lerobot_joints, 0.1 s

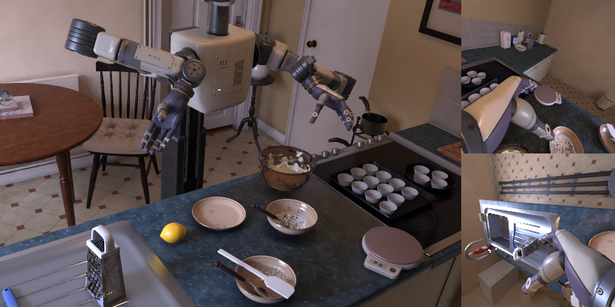R joints 12 116 -4 142 72 -102 -94, 343 -503 327, 57 -81 -18, -46 -14 -88, 96, tips 15 -12 123, 21 106 124, 4 106 125, -13 107 122, -28 104 102. L joints 71 31 -62 126 26 -94 129, 562 31 301, 49 -61 -62, -79 -61 -3, 96, tips 15 12 123, 21 -106 124, 4 -106 125, -13 -107 122, -28 -104 102. Torso joints 782. Base. Camera 1329 -1230 950, -60 64 -48, 69 72 8
{"right_j1.pos": 11.9, "right_j2.pos": 115.7, "right_j3.pos": -4.5, "right_j4.pos": 142.1, "right_j5.pos": 72.0, "right_j6.pos": -102.4, "right_j7.pos": -94.4, "right_grip.pos": 100, "right_thumb_x.pos": 15.0, "right_thumb_y.pos": -12.0, "right_thumb_z.pos": 123.1, "right_index_x.pos": 21.1, "right_index_y.pos": 105.6, "right_index_z.pos": 124.2, "right_middle_x.pos": 3.9, "right_middle_y.pos": 106.3, "right_middle_z.pos": 125.3, "right_ring_x.pos": -12.6, "right_ring_y.pos": 106.7, "right_ring_z.pos": 121.6, "right_little_x.pos": -28.2, "right_little_y.pos": 104.4, "right_little_z.pos": 102.2, "left_j1.pos": 70.5, "left_j2.pos": 31.4, "left_j3.pos": -62.1, "left_j4.pos": 125.8, "left_j5.pos": 25.5, "left_j6.pos": -94.3, "left_j7.pos": 128.9, "left_grip.pos": 100, "left_thumb_x.pos": 15.0, "left_thumb_y.pos": 12.0, "left_thumb_z.pos": 123.1, "left_index_x.pos": 21.1, "left_index_y.pos": -105.6, "left_index_z.pos": 124.2, "left_middle_x.pos": 4.0, "left_middle_y.pos": -106.2, "left_middle_z.pos": 125.3, "left_ring_x.pos": -12.6, "left_ring_y.pos": -106.9, "left_ring_z.pos": 121.5, "left_little_x.pos": -28.2, "left_little_y.pos": -104.4, "left_little_z.pos": 102.2, "t1.pos": 781.9, "forward.pos": 0.0, "left.pos": 0.0, "turn_left.pos": 0.0}

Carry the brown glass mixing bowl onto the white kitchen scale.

{"right_j1.pos": 13.8, "right_j2.pos": 111.8, "right_j3.pos": -7.0, "right_j4.pos": 142.1, "right_j5.pos": 69.1, "right_j6.pos": -101.5, "right_j7.pos": -78.5, "right_grip.pos": 100, "right_thumb_x.pos": 14.9, "right_thumb_y.pos": -12.0, "right_thumb_z.pos": 123.1, "right_index_x.pos": 21.1, "right_index_y.pos": 105.6, "right_index_z.pos": 124.3, "right_middle_x.pos": 3.9, "right_middle_y.pos": 106.3, "right_middle_z.pos": 125.3, "right_ring_x.pos": -12.6, "right_ring_y.pos": 106.7, "right_ring_z.pos": 121.6, "right_little_x.pos": -28.2, "right_little_y.pos": 104.3, "right_little_z.pos": 102.2, "left_j1.pos": 70.6, "left_j2.pos": 31.4, "left_j3.pos": -62.1, "left_j4.pos": 125.7, "left_j5.pos": 25.5, "left_j6.pos": -94.3, "left_j7.pos": 128.9, "left_grip.pos": 100, "left_thumb_x.pos": 15.0, "left_thumb_y.pos": 12.0, "left_thumb_z.pos": 123.1, "left_index_x.pos": 21.1, "left_index_y.pos": -105.6, "left_index_z.pos": 124.2, "left_middle_x.pos": 4.0, "left_middle_y.pos": -106.2, "left_middle_z.pos": 125.3, "left_ring_x.pos": -12.6, "left_ring_y.pos": -106.9, "left_ring_z.pos": 121.5, "left_little_x.pos": -28.2, "left_little_y.pos": -104.4, "left_little_z.pos": 102.2, "t1.pos": 781.9, "forward.pos": 0.0, "left.pos": 0.0, "turn_left.pos": 0.0}
